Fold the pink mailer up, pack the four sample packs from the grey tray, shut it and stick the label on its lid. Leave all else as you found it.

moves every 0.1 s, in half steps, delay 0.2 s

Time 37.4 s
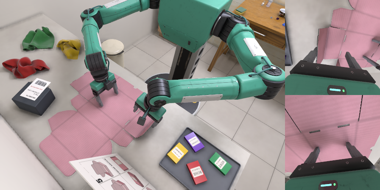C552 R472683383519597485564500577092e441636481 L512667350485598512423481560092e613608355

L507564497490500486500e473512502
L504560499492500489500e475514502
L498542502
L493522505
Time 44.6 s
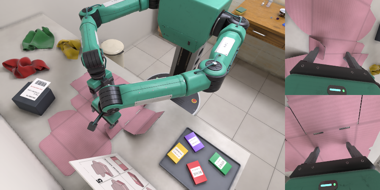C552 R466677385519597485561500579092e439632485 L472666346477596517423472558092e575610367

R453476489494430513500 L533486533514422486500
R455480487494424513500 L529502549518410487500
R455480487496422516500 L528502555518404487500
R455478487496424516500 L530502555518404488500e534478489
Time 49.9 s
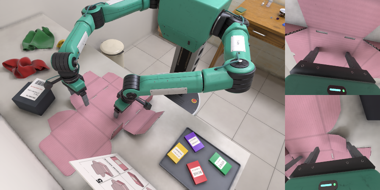C552 R441674374510599492423513563093e448625470 L489682368481597514439499421092e591607360

R534480473495500493500
R532484474495500493500
R539492471492500489500
R543502466486500484500
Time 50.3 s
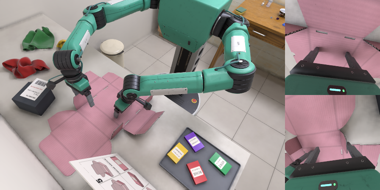C552 R449669368515598488424520561092e451624466 L489682368480597514439499421092e591607360

R539518469485500482500
R532530476488500484500
R521534483493500491500
R514534488
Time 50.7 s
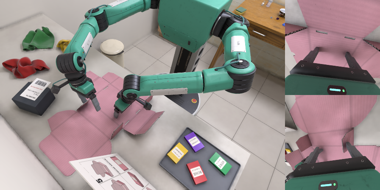C552 R457671361527594479427534559092e452629465 L489682368480597514439499421092e591607360

R507522495
R500506502
R484472516505500507500
R465438529510500514500
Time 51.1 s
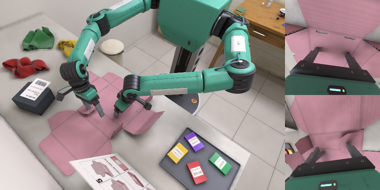C552 R460676359529593477428537558092e453632464 L489682368480597514439499421092e591607360

R458422536513500518500
R459428544514500516500
R465454561510500512500
R464480580509500509500
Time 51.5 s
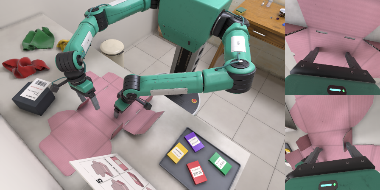C552 R453663365519597484424525561092e450621466 L489682368480597514439499421092e591608360

R466496590507500507500
R470504593505500507500
R472508593505500505500
R472506591505500505500
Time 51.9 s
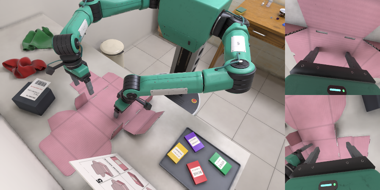C552 R445659383512599490423516562092e439621483 L489682368480597514439499421092e591607360

R472506591505500505500
R475508589507500505500
R479506576505500505500
R483504558504500503500
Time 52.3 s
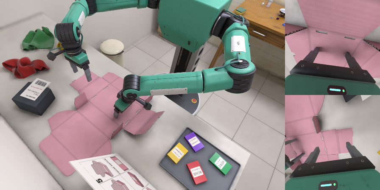C552 R439660403508599493423510563092e431622500 L489682368480597514439499421092e591608360

R491502533
R497502510502500500500
hold
hold
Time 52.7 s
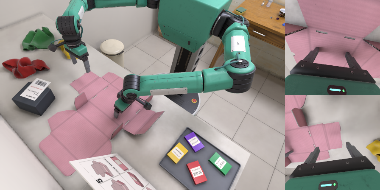C552 R436661414506600495422508563092e429622508 L489682368481597514439499421092e591608360

hold
hold
hold
R500500498
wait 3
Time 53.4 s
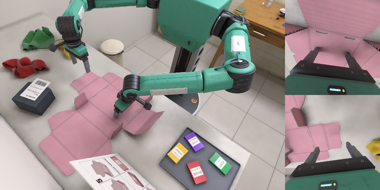C552 R436661414506600495423507563092e429622507 L489682368480597514439499421092e591608360

R502532498
R503566496
R503578496
R501572496
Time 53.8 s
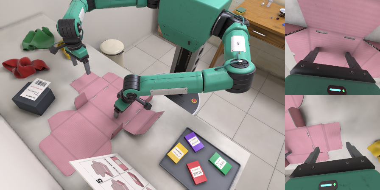C552 R436669413506600496422507563092e429625508 L489682368480597514439499421092e591608360

R503560496
R505544497
R507526497
R509512493
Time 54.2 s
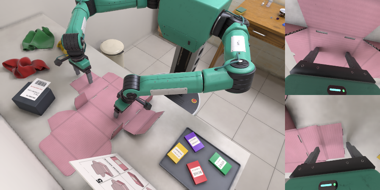C552 R437682413506600496422507563092e430631508 L489682368480597514439499421092e591607360

R514504490
R518500487
R514496490
R514488490
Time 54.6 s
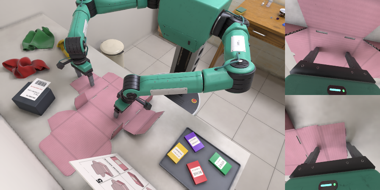C552 R438684411505600496423506563094e430632506 L489682368481597514439499421092e591607360

R514474490
R516464488
R522460485
R527460482
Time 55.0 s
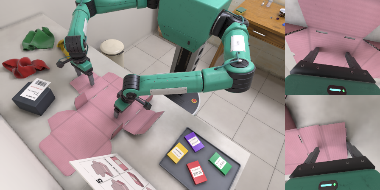C552 R439679411504600497423505563094e430630505 L489682368481597514439499421092e591607360

R532462476
R532474478
R502512500
R464544527
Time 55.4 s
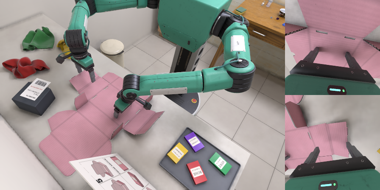C552 R444671407504600496422506563092e431627501 L490682368481597514439499421092e591608360

R464556527
R486548512
R507524497
R516498488498500498500
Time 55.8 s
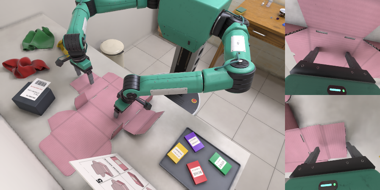C552 R438682412506600496422507563092e430632506 L490682368481597514439499421092e591608360

R516474486495500495500
R516460488495500493500
R520454485495500493500
R525456479493500493500
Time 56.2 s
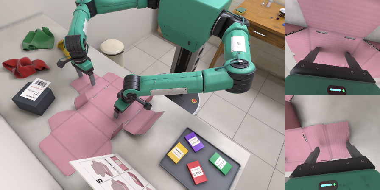C552 R441678409509599493423511562092e430631505 L490682368480597514439499421092e591608360

R530464476495500493500
R534472475495500493500
R534480475495500493500
R528492478
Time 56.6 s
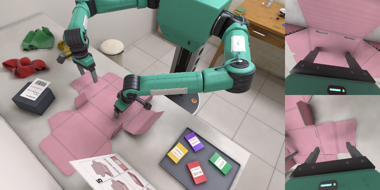C552 R447670404514598488424518562092e431629502 L490682368480597514439499421092e591608360

R514522490505498505500
R498552502510500514500e507506483
R493564505510500514500e506510485
R495558503508500511500
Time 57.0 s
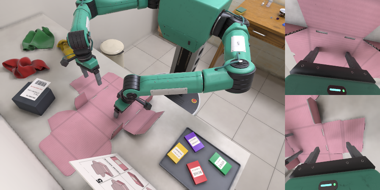C552 R450674402511599491423514562092e433630498 L490682368480597514439499421092e591608360

R502540498505500507500
R507522495
R511508492
R516504488
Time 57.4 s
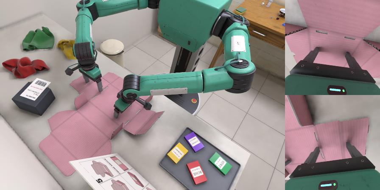C552 R450683402505600496422507563093e434632496 L490682368480597514439499421092e591607360

R516496488
R511484492
R507470497
R507460497497500495500
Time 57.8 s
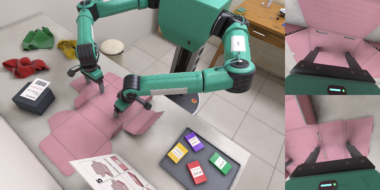C552 R453682400505600496422506562092e435631493 L490682368480597514439499421092e591607360

R509454493492500489500
R514448490487500482500
R518446487479500475500
R523446481474500468500
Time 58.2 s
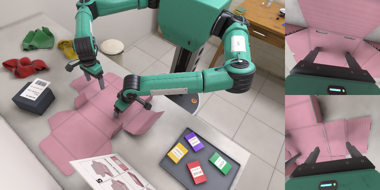C552 R455672398513599490423516562092e434629495 L490682368480597514439499421092e591607360

R527448480471500463500
R525452481474500468500
R498452502495500493500
R474452528517500521500
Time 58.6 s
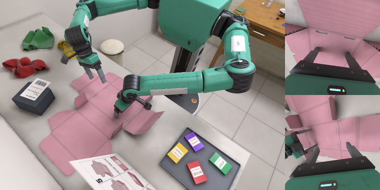C552 R460660394536589471431546556092e432633500 L490682368480597514439499421092e591607360

R483464550524500530500
R506482566522500528500
R526498571517500523500
R540506571513500518500
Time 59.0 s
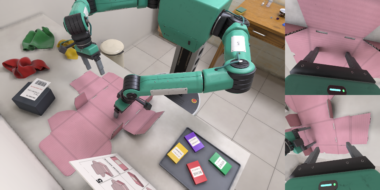C552 R457653404520597484425526561092e431623501 L490682368480597514439499421092e591607360

R547516568512500514500
R546526561512500512500
R534536541511500510500e497502510
R523540520507500505500 Le494508501
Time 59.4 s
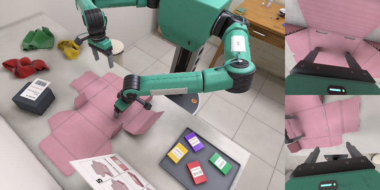C552 R467656419508599492423511562092e430622507 L490682368480597514439499421092e591607360

R511526508
R504508503
hold
hold
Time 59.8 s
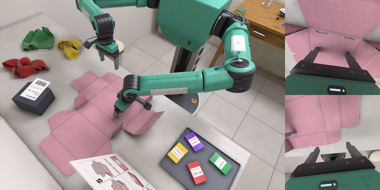C552 R470661421506600496422507563092e430622507 L489682368480597514439499421092e591607360

R451500487
R401500473
R381500470
R385498471
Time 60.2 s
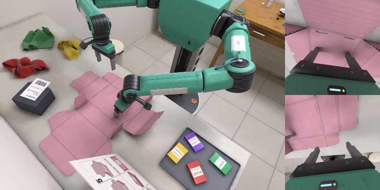C552 R459661419506600496422507563092e429623508 L489682368480597514439499421092e591607360

R405498476500500502500
R428498483
R459498490
R486500496
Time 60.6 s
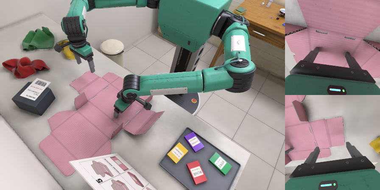C552 R438661414506600496422507563092e430622507 L489682368480597514439499421092e591607360

hold
hold
R502532498
R502564498
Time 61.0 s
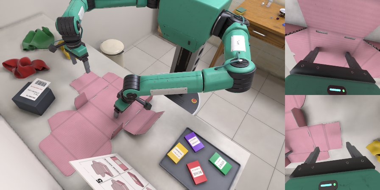C552 R436661413505600496422507563092e430622507 L489682368480597514439499421092e591607360

R502578500
R500572500
R502556498
R502538498
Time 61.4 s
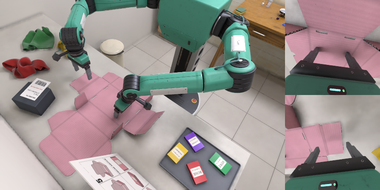C552 R436677413505600496422507562092e430629508 L489682368480597514439499421092e591607360

R502528498
R500522500
R500512500
hold
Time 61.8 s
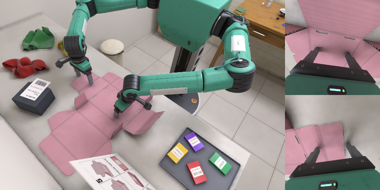C552 R437684413505600496422507563092e430632508 L489682368480597514439499421092e591607360

hold
R505502497
R509500493 L502522502
R516500488
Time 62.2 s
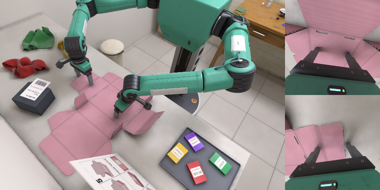C552 R437684413505600496422506563093e430632507 L489682368480597514439499421092e591607360

R518498485
R514492490
R513486492
R513474492
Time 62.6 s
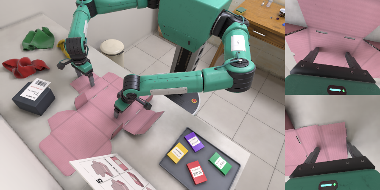C552 R438683411504600497423505563094e431632506 L489682368481597514439500421092e591607360

R516466488
R520460485
R525460481
R530464478
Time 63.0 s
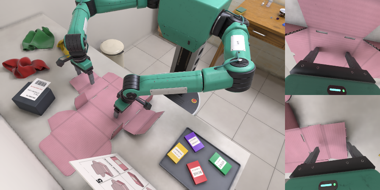C552 R439677410504600497423505563094e431629504 L489682368481597514439499421092e591607360

R527474480
R500510502
R468546526
R468558526
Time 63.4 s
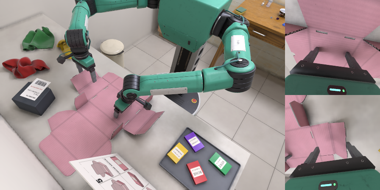C552 R442672408504600496422506563092e431627502 L489682368480597514439499421092e591607360

R486548512
R505524497498500498500
R514498488496500497500
R518474487495500495500
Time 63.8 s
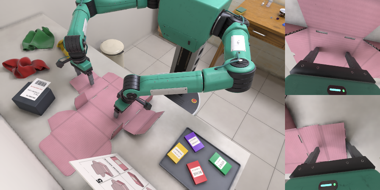C552 R438682411506600495422507562092e430632506 L489682368480597514439499421092e591607360

R520460485495500493500
R527458482495500491500
R532458476493498491500
R536464473493498491500
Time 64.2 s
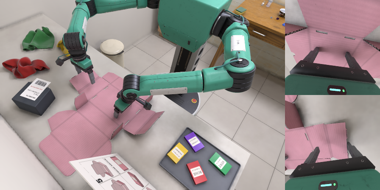C552 R442675409510599492423513563093e430630505 L489682368481597514439499421092e591607360

R537472471493500493500
R537480471495500493500
R532490476
R516522488503500505500e507500479
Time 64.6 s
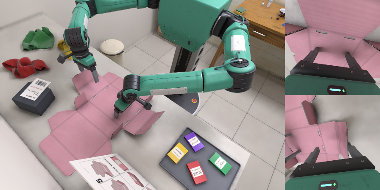C552 R449669403515598488423519561092e432629501 L489682368480597514439499421092e591607360

R500552500510500514500e506504485
R495564505510500514500
R498560502509500509500
R502542498505500505500
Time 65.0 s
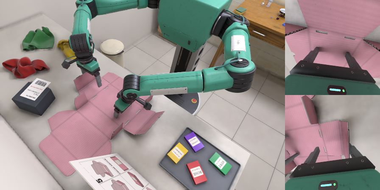C552 R450677402508599493422510562092e433630497 L490682368480597514439499421092e591607360

R507522495502500502500
R511508492
R516500488
R511490492
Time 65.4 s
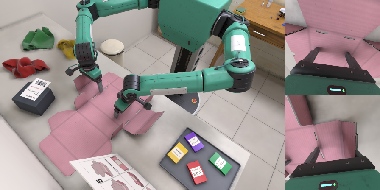C552 R451683401506600496422507562092e434632495 L489682368480597514439499421092e591607360

R507480495
R509470493498500498500
R511462492497500495500
R514454490491500491500
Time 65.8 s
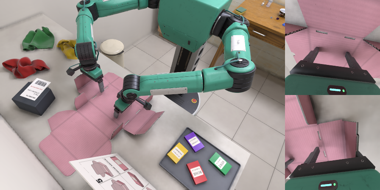C552 R452679400506600496422507563093e434630494 L489682368481597514439499421092e591607360

R516448488486500484500
R518444487479500475500
R523442483472500468500
R527448480471498463500
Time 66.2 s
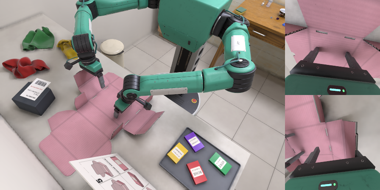C552 R456669397518597486424523561092e433629496 L489682368480597514439499421092e591607360

R525452479475498466500
R500450500495500493500
R474450526515500520500
R483464550524500530500
